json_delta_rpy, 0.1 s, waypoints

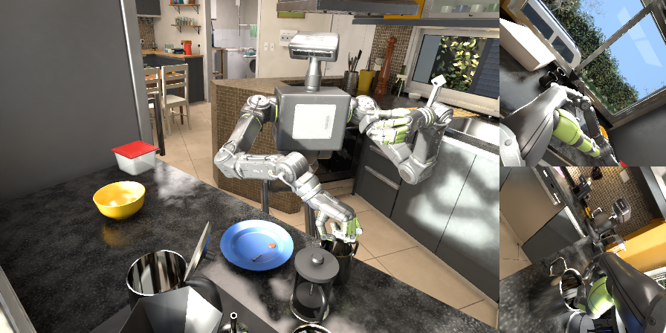R 657 -77 100, 35 8 -94, 41 88 23, 6, tips 18 31 106, 18 62 108, 6 43 73, -10 41 62, -21 40 58. L 457 49 356, -28 -96 -5, -96 27 5, 96, tips 15 12 123, 21 -106 124, 4 -106 125, -13 -107 122, -28 -104 102. Camera 1185 -361 584, -89 9 -45, 9 100 3

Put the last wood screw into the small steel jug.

{"right": {"position": {"x": -1.4, "y": -4.5, "z": 8.3}, "rotation": {"roll": 0.2, "pitch": 0.1, "yaw": -0.4}, "thumb": {"thumb_x": 0.0, "thumb_y": -0.2, "thumb_z": 0.0}, "index": {"index_x": 0.2, "index_y": 0.0, "index_z": -0.1}, "middle": {"middle_x": 0.3, "middle_y": 0.0, "middle_z": 0.4}, "ring": {"ring_x": 0.0, "ring_y": 0.2, "ring_z": 1.1}, "little": {"little_x": 0.4, "little_y": -0.3, "little_z": 0.8}}, "left": {"position": {"x": -0.1, "y": -0.4, "z": 0.1}, "rotation": {"roll": 0.0, "pitch": -0.1, "yaw": 0.0}}}
